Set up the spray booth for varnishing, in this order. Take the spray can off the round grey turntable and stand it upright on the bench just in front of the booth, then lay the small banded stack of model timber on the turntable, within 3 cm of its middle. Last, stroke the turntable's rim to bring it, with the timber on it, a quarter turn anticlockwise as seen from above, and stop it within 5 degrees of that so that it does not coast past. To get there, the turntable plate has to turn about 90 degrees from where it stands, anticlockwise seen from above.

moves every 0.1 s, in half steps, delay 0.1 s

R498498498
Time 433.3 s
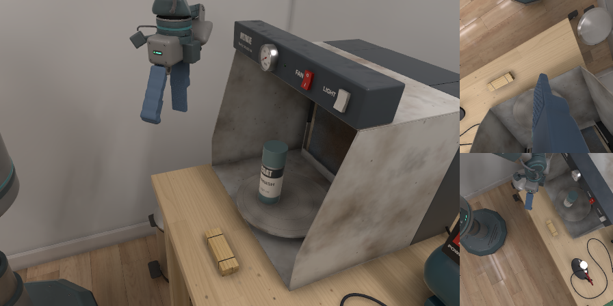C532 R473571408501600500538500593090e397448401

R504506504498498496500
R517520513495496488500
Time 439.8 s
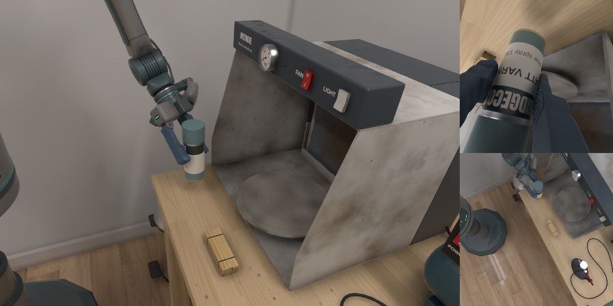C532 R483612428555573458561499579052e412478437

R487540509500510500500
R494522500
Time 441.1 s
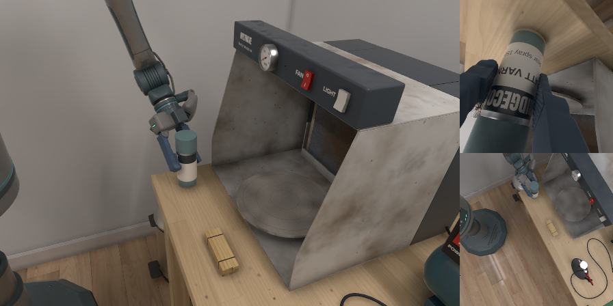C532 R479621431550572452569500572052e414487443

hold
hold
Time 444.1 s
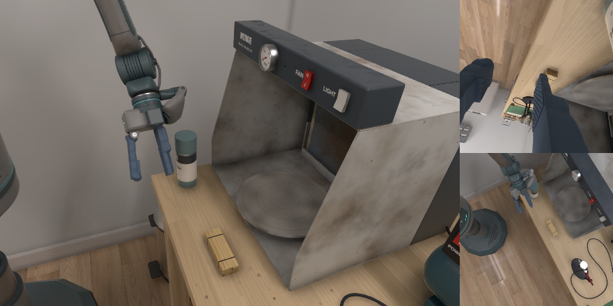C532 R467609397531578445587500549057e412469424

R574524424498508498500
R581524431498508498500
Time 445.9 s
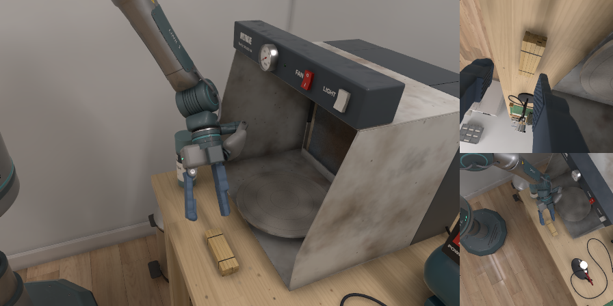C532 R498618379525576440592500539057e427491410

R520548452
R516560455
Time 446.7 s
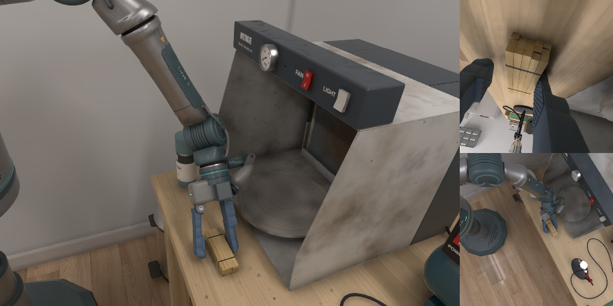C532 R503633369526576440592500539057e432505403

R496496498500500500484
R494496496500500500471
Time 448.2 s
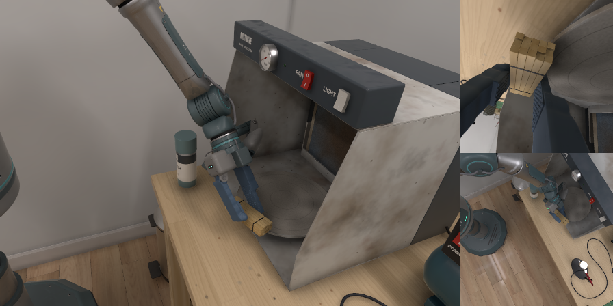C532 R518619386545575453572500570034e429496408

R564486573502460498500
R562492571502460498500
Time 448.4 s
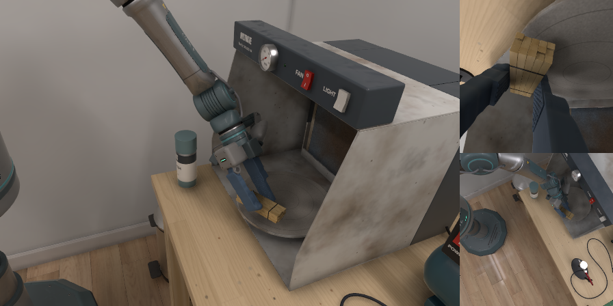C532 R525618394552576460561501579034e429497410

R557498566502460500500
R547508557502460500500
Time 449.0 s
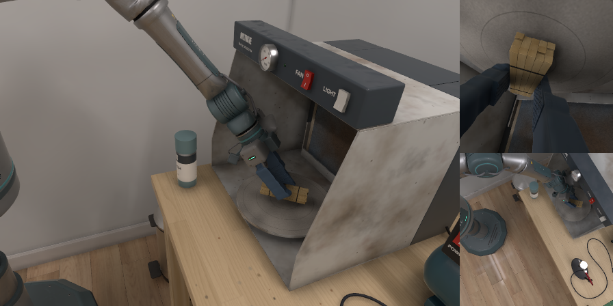C532 R539622410562576481529501596034e431504411

hold
hold
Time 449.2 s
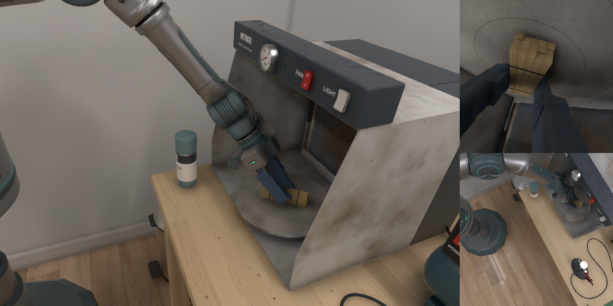C532 R539624410562576482528500596034e432507411

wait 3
R494498496
hold
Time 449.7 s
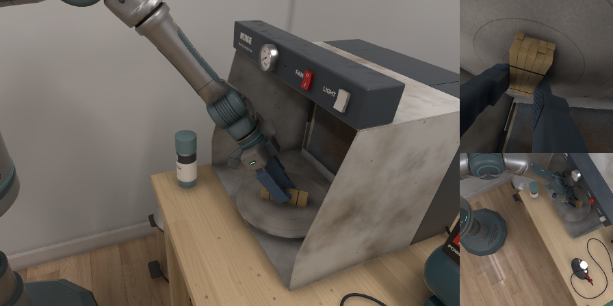C532 R539624410562576482528500596034e432507411

R494496496
hold
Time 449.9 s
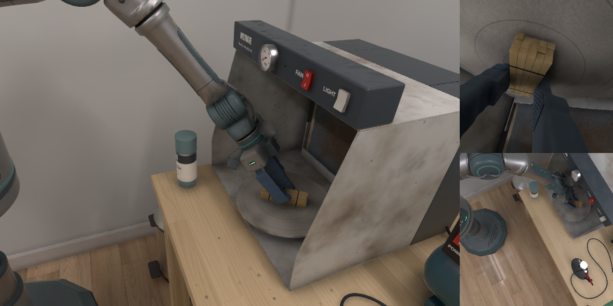C532 R539624410562576482528500596034e432507411

hold
R496498498
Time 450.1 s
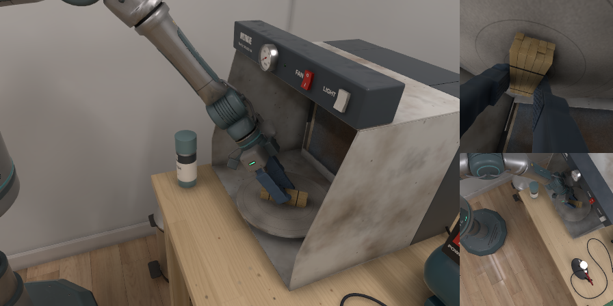C532 R539624410562576482528500596034e432507411

R496502498
R496506498
R496508498
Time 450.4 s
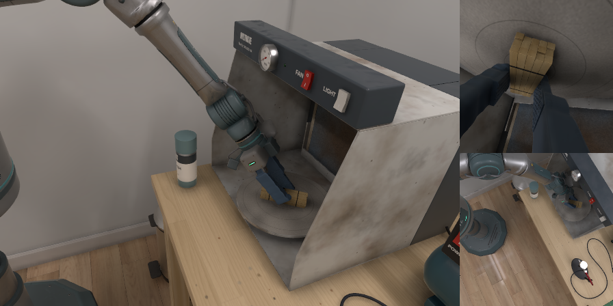C532 R539625410562576482528500596034e432507411

R494510498
R496496498
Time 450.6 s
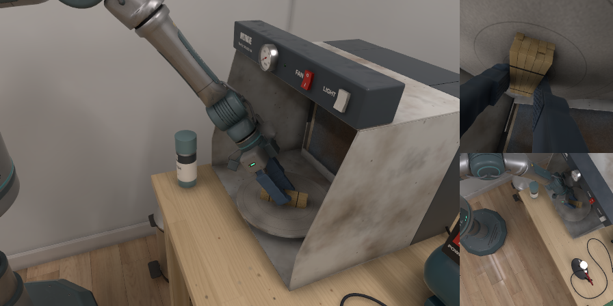C532 R539625409563576481528500596034e432508411

hold
hold
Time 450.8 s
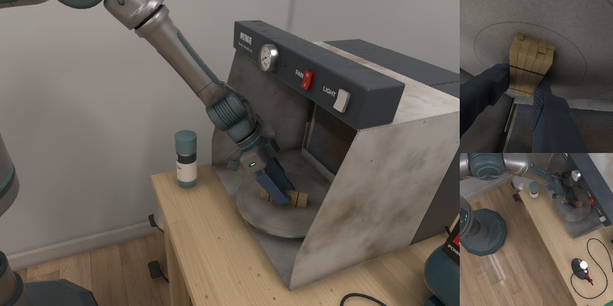C532 R539625409562576481528500596034e432508411

hold
hold
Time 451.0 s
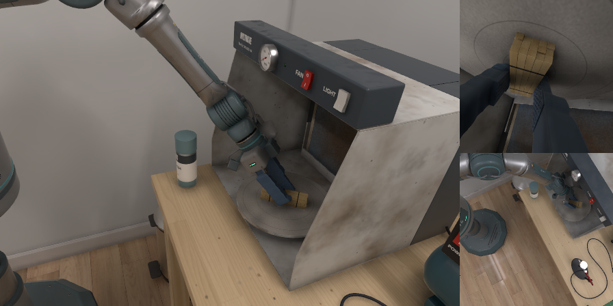C532 R539625409562576481528500596034e432508411

hold
R494498500500500500510
R494498500500498500503
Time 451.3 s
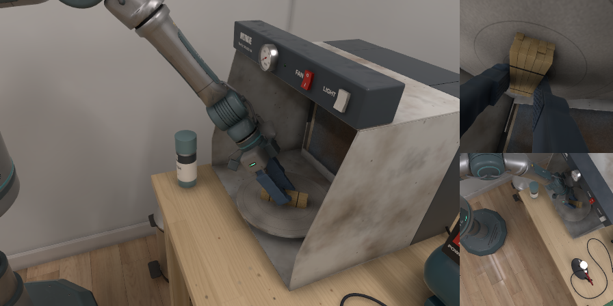C532 R539625409562576482528500596034e432508411

R494498498500498500516
hold
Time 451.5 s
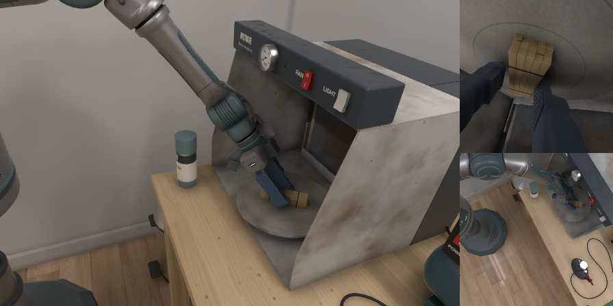C532 R539625410562576482527500596038e432508411

hold
hold
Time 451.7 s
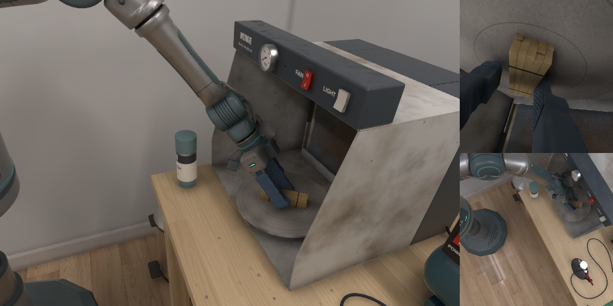C532 R539625409562576482527500596050e432508411

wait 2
R492480505
R487464507
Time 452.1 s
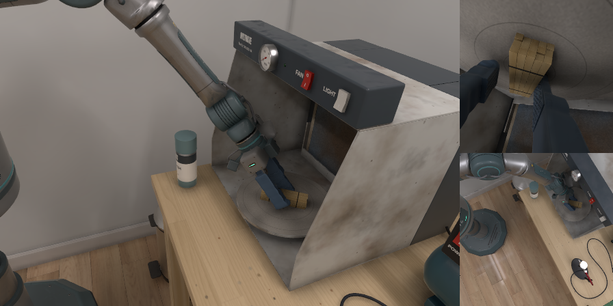C532 R539625409562576482527500596050e432508411

R478454504500502500500
R465458495498504500460
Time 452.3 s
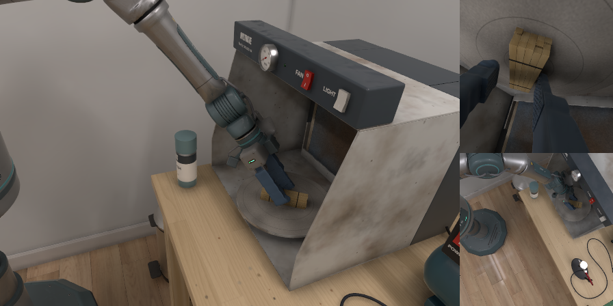C532 R538622410562576482527500596050e431504411

R446468480496506502460
R427480464494506504460
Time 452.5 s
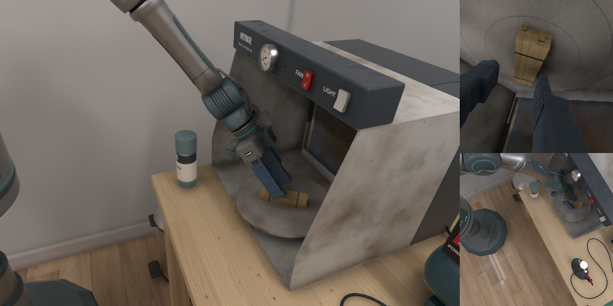C532 R535618410562576481529501596050e430499411

R414498451494508506462
R411514445494508506500
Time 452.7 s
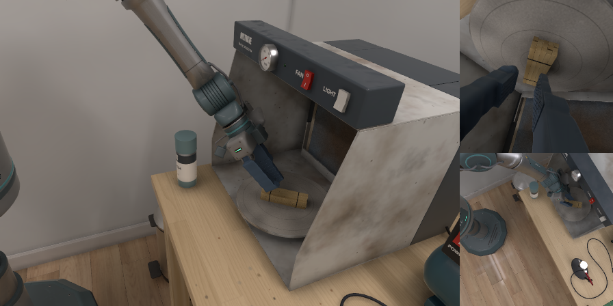C532 R528616407561576478531503595013e428493411

R422530450494508506500
R441536463494506506500
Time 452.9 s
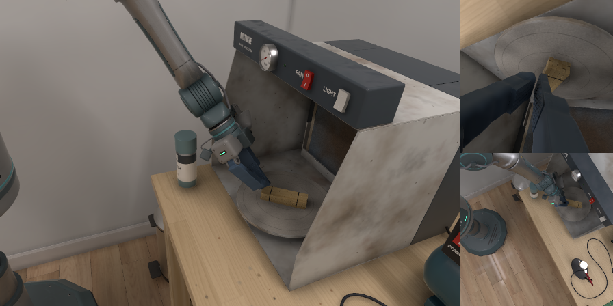C532 R520617401558577475533505594000e427489409

R464538477496506504500
R483532489
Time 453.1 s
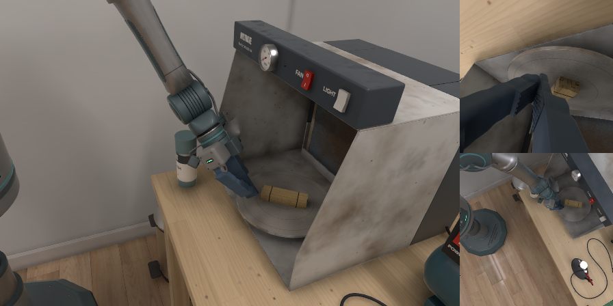C532 R513621397556578472535508593000e427489408

R494518494498502500500
hold
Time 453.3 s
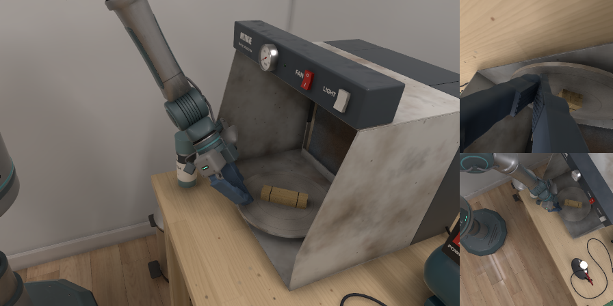C532 R512625396555578471536509593000e428492408

hold
hold
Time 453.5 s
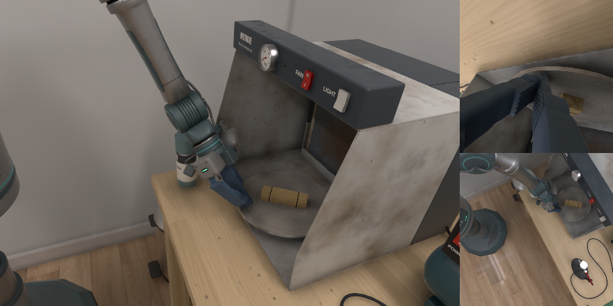C532 R512626396555578470536509593000e428492408

hold
R498500500
hold
R498502498
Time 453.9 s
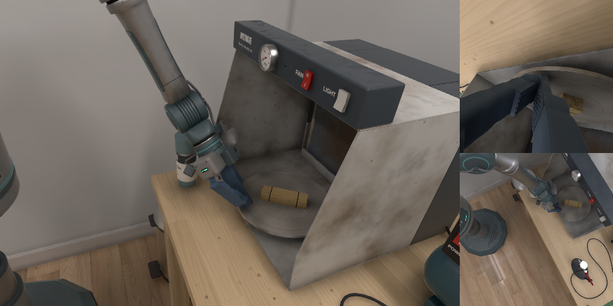C532 R512626396555578470536509593000e428493408

R499502492
R503502486
R506502479
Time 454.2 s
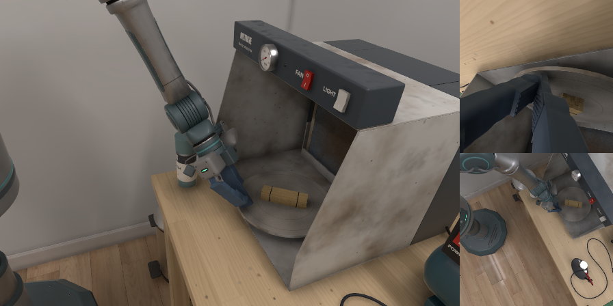C532 R512626396555578470536509593000e428493408

R510502473
R515502465
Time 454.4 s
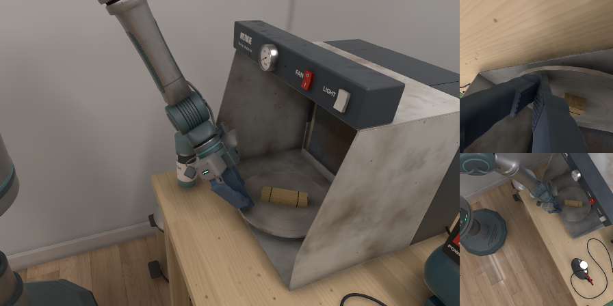C532 R513626394555578470537509593000e428493407

R523502456
R532502451500502502500
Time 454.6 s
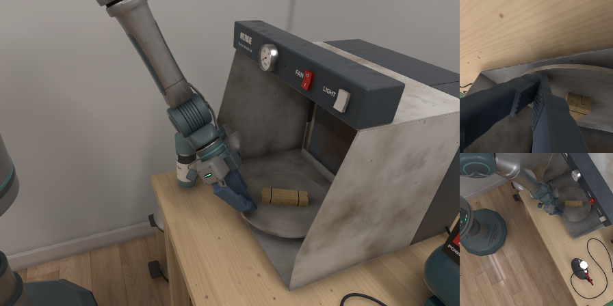C532 R514626390555578470536509593000e429494405

R542502451
R553502454500502500500
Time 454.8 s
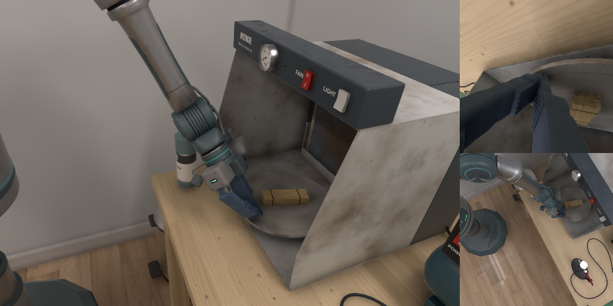C532 R518626386555578470537509592000e430495401

R559502459500502500500
R564502467
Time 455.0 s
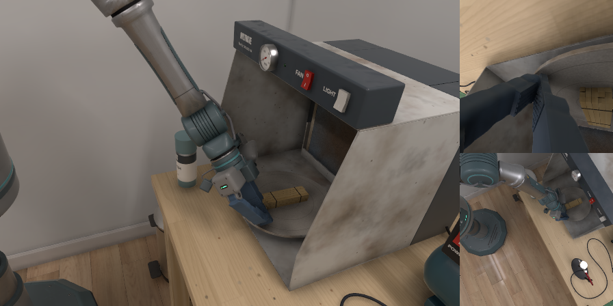C532 R524626381554578470537509592000e431499398

R564500477500502500500
R557502487
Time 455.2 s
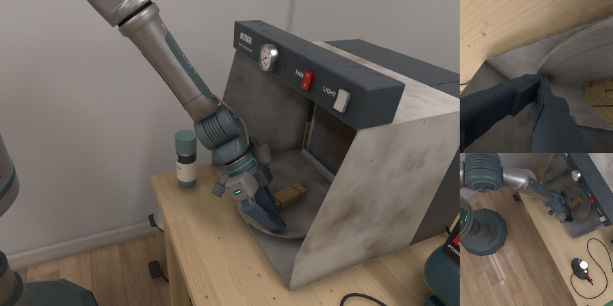C532 R531626378554579470538510592000e432503396

R550502496
R540502501
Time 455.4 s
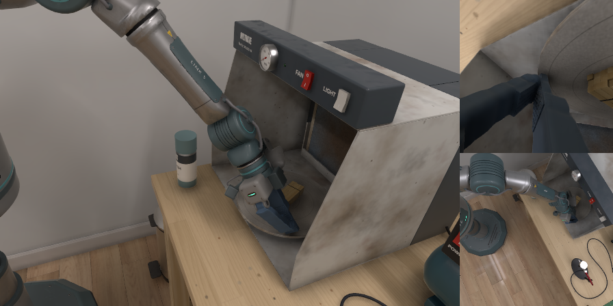C532 R537625377554579469539509592000e433508396

R530502504
R522502502
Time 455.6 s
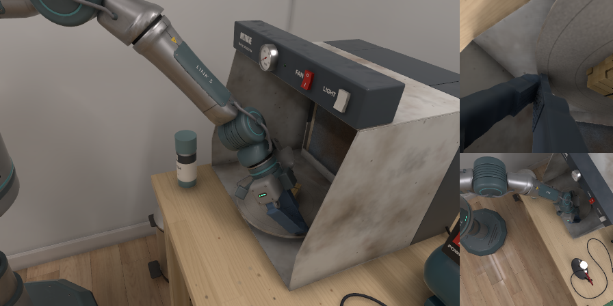C532 R542625377554578469539510592000e434513396

R514502503
R506502502
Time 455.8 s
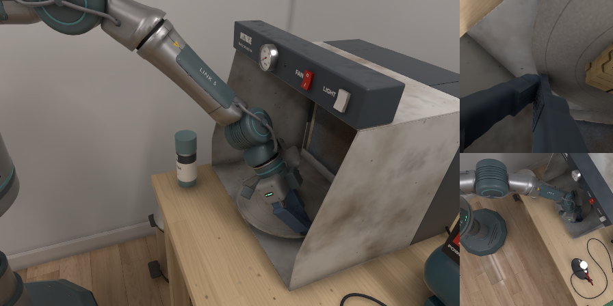C532 R545625377554578469539510592000e434516396

R498502500500502500500
hold
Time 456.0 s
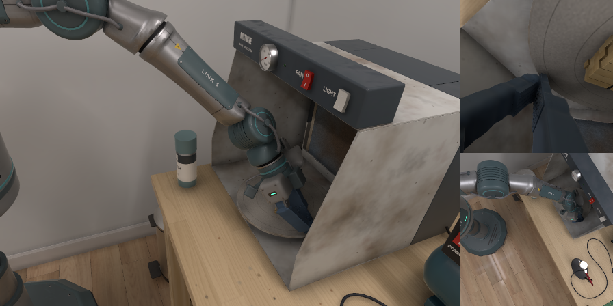C532 R546625377554578469539509592000e434517396

R496502498500500500500
hold
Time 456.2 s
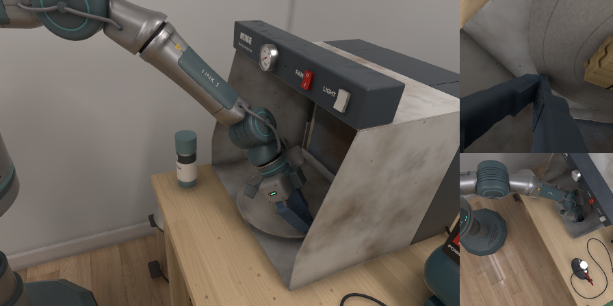C532 R546625377554578469539509591000e434517397

hold
R494488498
R492474499
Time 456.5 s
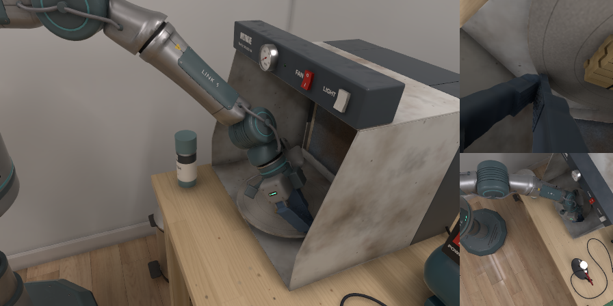C532 R546625377554578469539509592000e434517396

R486466503
R471470508502498498500
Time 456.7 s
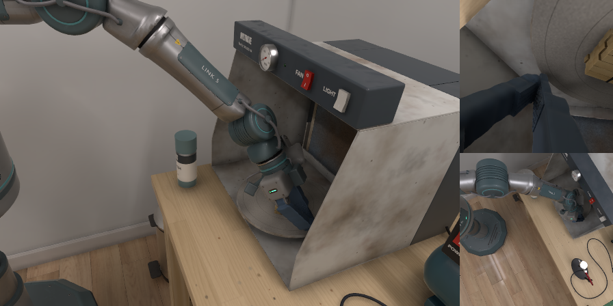C532 R546623377554578469539509592000e434515396

R451476514502498496500
R433478519504496496540
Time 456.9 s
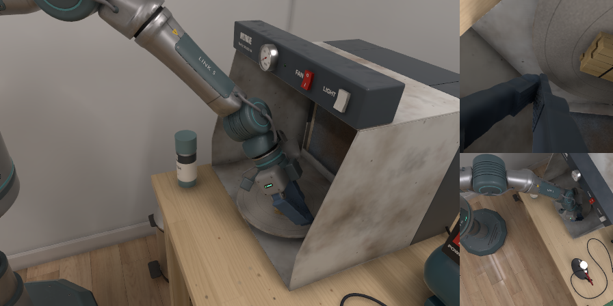C532 R543620379555578470538508592000e433510397

R418474529506496498540
R410464531506496498540
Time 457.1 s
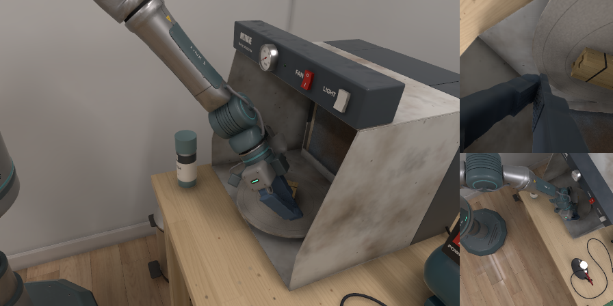C532 R535618381556578472537507593000e432502397

R408454533506496498540
R410448531506494500540
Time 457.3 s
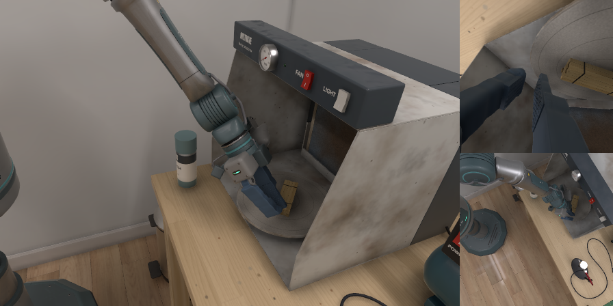C532 R526614384557578474536505593030e429493398

R418444529506496500540
R428444524506496500500
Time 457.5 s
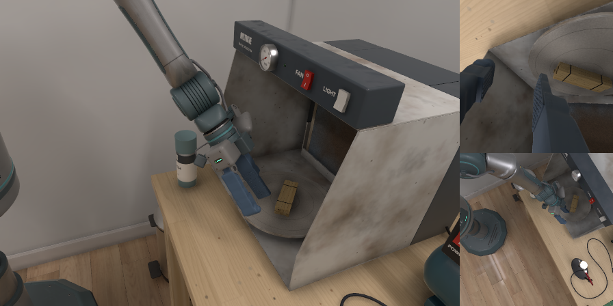C532 R518609388558578477534502594064e425483399

R443450519
R459460513502498502500
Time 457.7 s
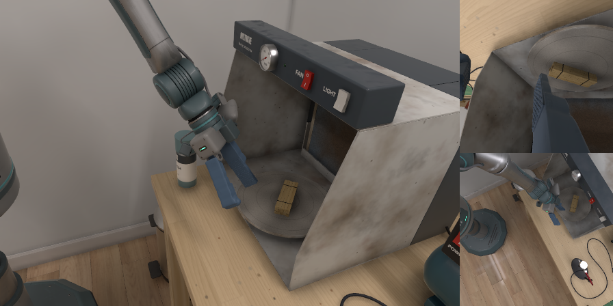C532 R511603390559578479533500595080e421475400

R479478508502500502500
hold
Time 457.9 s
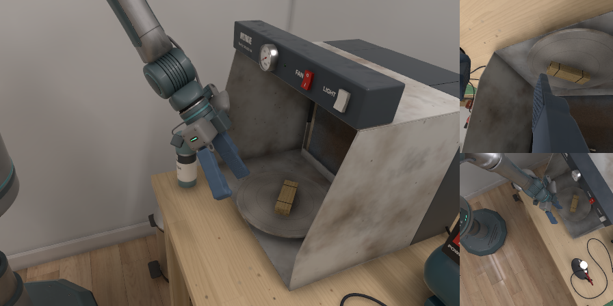C532 R507600391558579480532500595080e417470401

hold
hold
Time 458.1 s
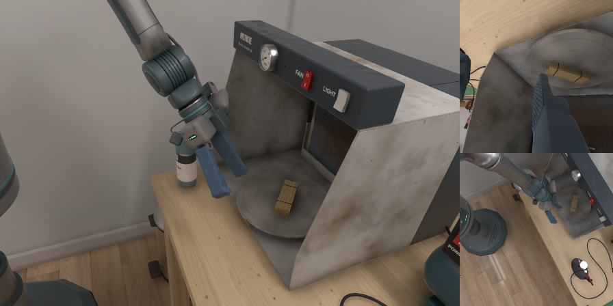C532 R507600392558579480533500595080e417469401

R496496498
hold
hold
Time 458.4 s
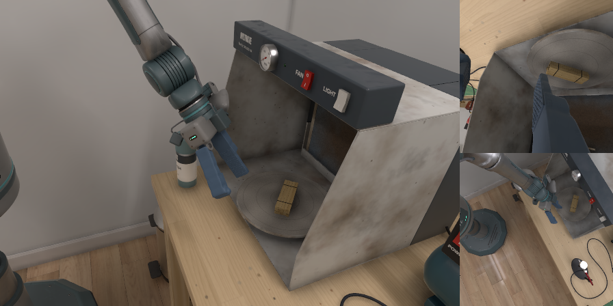C532 R507600391558579480533500595080e417469401

hold
hold
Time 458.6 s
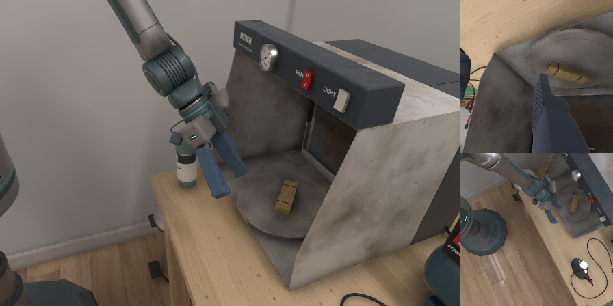C532 R507600391558579480533500595080e417469401

hold
hold
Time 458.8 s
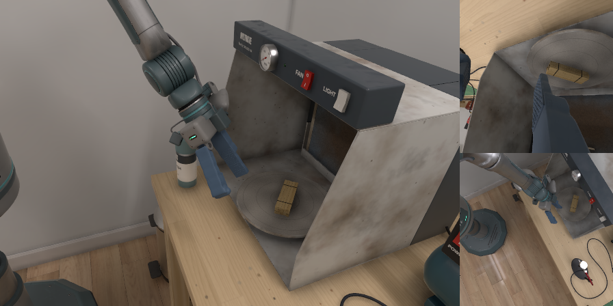C532 R507600391558579480533500595080e417469401

hold
hold
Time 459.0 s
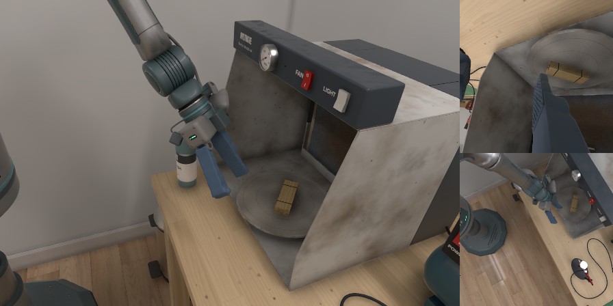C532 R507600391558579480533500595080e417469401

hold
hold
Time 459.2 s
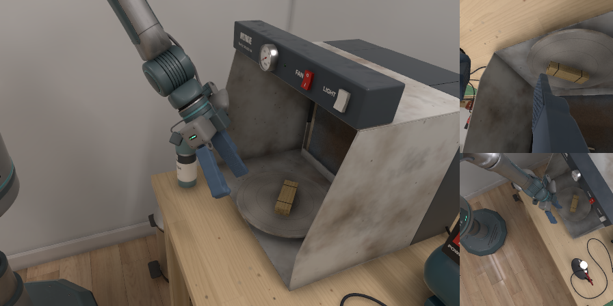C532 R507600391558579480533500595080e417469401

done
